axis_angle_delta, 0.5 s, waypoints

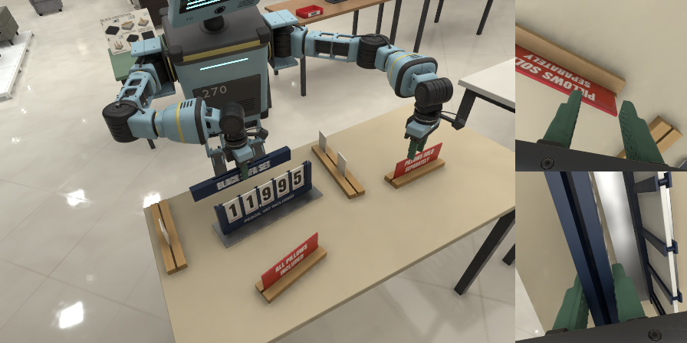R 467 -45 146, 0 0 -100, 98 21 0, 24. L 583 497 144, 0 0 -100, 42 -91 0, 40. Base. Camera 1206 -120 811, -73 12 -67, 27 96 -12

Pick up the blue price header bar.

right position: 2.5 4.6 3.6; rotation: 0.00 -0.01 1.00 2.4; gripper: 0.1
left position: 0.0 0.0 0.0
base: 0.0 0.0 0.0
